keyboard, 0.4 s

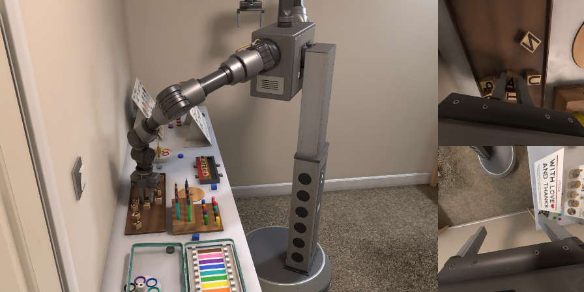R 163 317 2191, 0 100 0, -99 0 -12, 110. L -305 900 1408, 0 100 0, 97 0 -23, 21. Base. Camera 1706, 0 42 91, 100 1 0

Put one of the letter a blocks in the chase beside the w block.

L> d25 r38 w38 q11 x21
